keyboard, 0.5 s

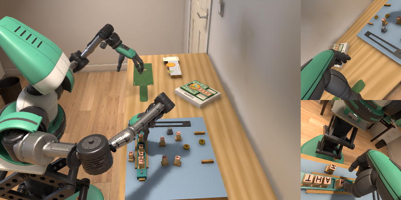R -74 784 862, -2 100 1, -95 -2 31, 16, tips 15 25 125, 15 69 126, 6 43 74, -10 40 65, -21 39 60. L -127 668 1246, 1 100 0, -98 0 21, 96, tips 15 12 123, 21 -106 124, 4 -106 125, -13 -107 122, -28 -104 102. Base. Camera 899, -2 56 83, 100 3 0

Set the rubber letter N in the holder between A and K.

R> a15 f7 s12 e35 x1
